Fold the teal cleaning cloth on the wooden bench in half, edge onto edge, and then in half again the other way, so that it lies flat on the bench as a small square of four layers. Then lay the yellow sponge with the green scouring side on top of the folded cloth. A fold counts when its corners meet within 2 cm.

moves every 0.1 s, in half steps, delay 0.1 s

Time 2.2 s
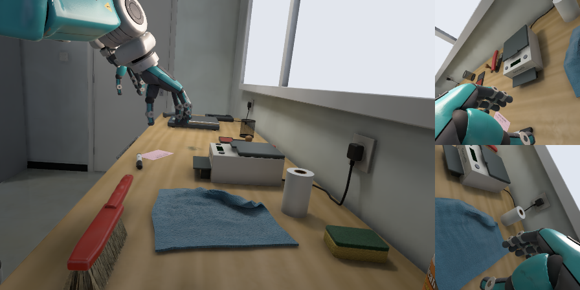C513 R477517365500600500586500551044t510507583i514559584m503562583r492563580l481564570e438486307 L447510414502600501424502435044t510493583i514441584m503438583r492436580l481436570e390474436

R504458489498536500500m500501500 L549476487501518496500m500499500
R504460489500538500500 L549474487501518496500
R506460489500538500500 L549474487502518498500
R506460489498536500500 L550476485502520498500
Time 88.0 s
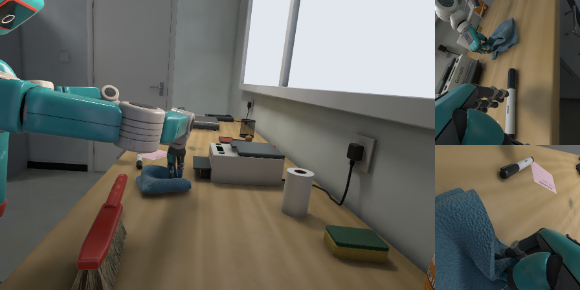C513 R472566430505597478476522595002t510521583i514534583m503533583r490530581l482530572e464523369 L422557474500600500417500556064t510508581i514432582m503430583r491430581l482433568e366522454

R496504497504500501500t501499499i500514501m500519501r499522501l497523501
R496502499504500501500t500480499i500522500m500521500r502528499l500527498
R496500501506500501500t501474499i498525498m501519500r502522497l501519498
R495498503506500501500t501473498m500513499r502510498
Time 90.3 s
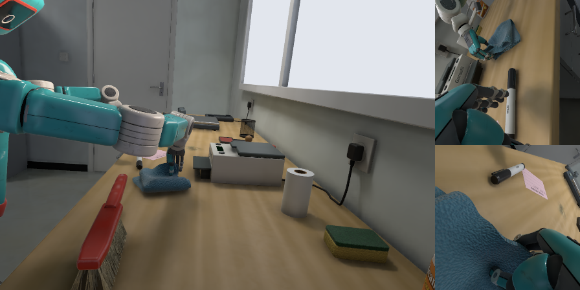C513 R471567434503599488476512596011t510521581i514543582m503542582r491538581l481539572e463525370 L422557474500600500417500556064t510508581i514432582m503430583r491430581l482433568e366522454

R498484498t500497501i500502500m500503500r501507500l500506500
R498484498t500497501l500506500
hold
hold
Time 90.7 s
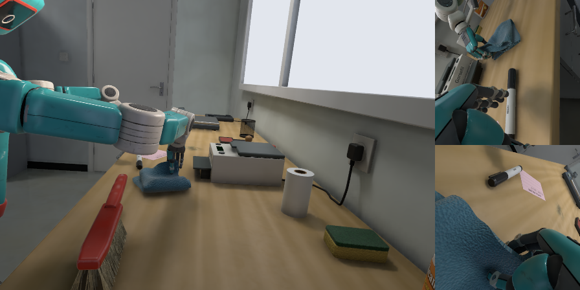C513 R471564434503599488476512596017t510518582i514544583m503545582r492544581l481545572e463524370 L422557474500600500417500556064t510508581i514432582m503430583r491430581l482433568e366522454

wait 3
R496498497
hold
hold
Rt500505500i500496500m500495500r500494500l500495500
hold
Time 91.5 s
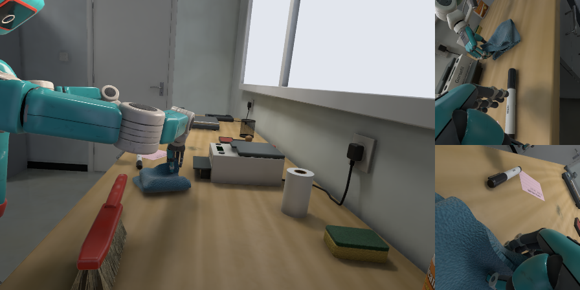C513 R471564434503599488476512596018t510516582i514545583m503545582r492545581l481546572e463523370 L422557474500600500417500556064t510508581i514432582m503430583r491430581l482433568e366522454

Rt500505500i500496500m500495500r500494500l501494500
Rt500505500i500495500m500495500r500494500l501494500
Rt500505500m500495500r500494500l500494500
R496498499t500506500i500495500m500495500r500494499l500494500
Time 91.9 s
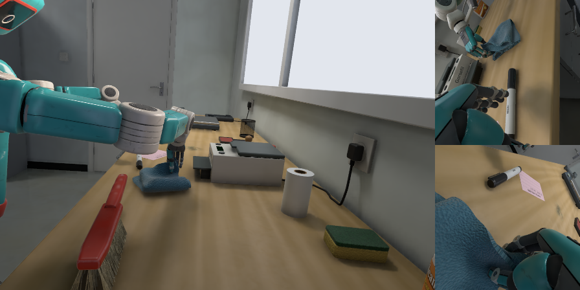C513 R471564434503599488476512596008t510521583i514540583m503539583r492537581l482539572e463523370 L422557474500600500417500556064t510508581i514432582m503430583r491430581l482433568e366522454

Rt500507500i500494500m500494500r500494499l500494500
Rt500509499i500494499m500494499r500494499l501494500
Rt500506499i500492498m500493499
Rt500506498i500491497m500493498
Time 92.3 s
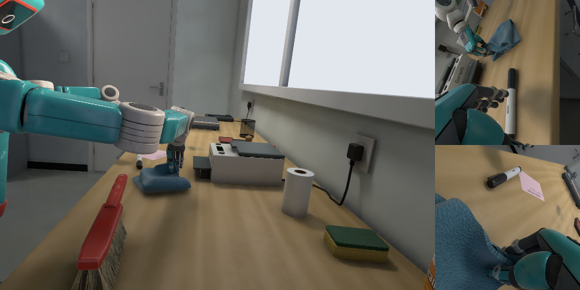C513 R471564434503599488476512596005t510521584i514537584m502535584r492531581l482532573e463523370 L422557474500600500417500556064t510508581i514432582m503430583r491430581l482433568e366522454

Rt501516495m501495497
Rt504536483i498484492m502491494
Rt507547466i496477485m502487491
Rt509548460i496474483m502485490
